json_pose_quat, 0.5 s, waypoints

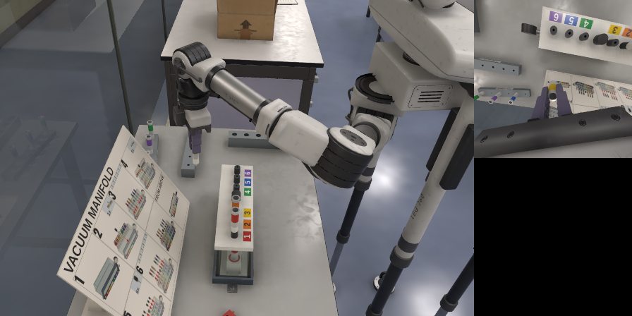R 697 28 230, 1 0 -100, -26 97 0, 13. Base. Camera 704 794 827, -11 -76 -64, -99 12 3
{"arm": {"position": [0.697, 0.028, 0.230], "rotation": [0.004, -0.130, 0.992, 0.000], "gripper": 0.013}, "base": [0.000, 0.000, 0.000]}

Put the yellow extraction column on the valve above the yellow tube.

{"arm": {"position": [0.630, 0.134, 0.245], "rotation": [0.003, 0.034, 0.999, 0.002], "gripper": 0.000}}
